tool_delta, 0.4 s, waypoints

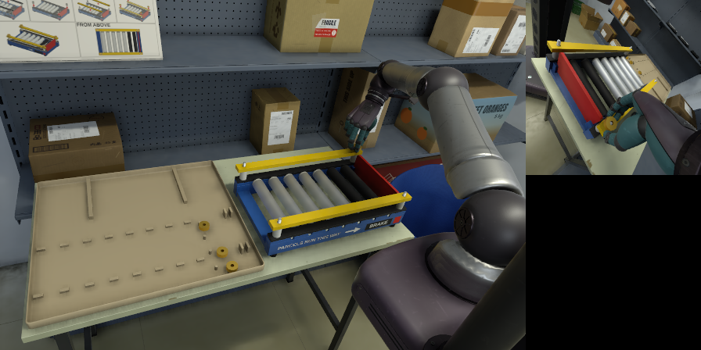R 375 582 996, -1 100 0, -64 0 -77, 26, tips 15 27 124, 24 68 126, 6 67 125, -10 40 66, -22 39 59. Base. Camera 710, 8 59 80, 99 -13 0

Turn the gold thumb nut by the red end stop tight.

R500500500500501497494t500506500i500499500m500500500r500500500l500500500 B500500500
